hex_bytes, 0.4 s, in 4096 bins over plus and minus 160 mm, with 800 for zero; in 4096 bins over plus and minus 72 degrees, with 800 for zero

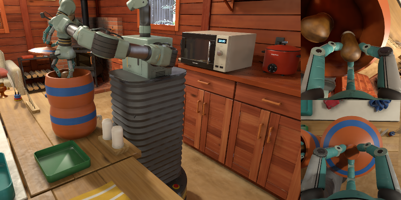R -566 151 1318, -43 84 -33, -20 27 94, 28, tips 0 -21 145, 21 13 146, -17 11 145. L -415 282 1112, -12 99 10, -97 -9 -22, 43, tips 0 29 146, 26 -15 146, -25 -15 146. Base. Camera 579, 0 35 94, 100 0 0

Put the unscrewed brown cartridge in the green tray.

800800800800800800E8C80080080080080080080080080078B86F3527F77FD80CCD3800800800800800800800800800800800800
